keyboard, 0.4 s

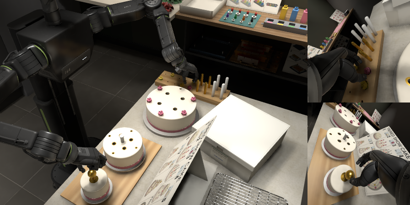R -224 754 522, 0 100 0, 92 0 40, 44, tips 13 11 104, 20 67 105, 5 68 105, -8 34 56, -18 32 50. L 162 834 1082, 0 100 1, -96 0 -27, 32, tips 12 -17 105, 20 -61 106, 6 -62 106, -8 -34 56, -18 -33 50. Base. Camera 1811, -2 67 74, 100 2 0

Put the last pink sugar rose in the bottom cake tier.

L> d1 f9
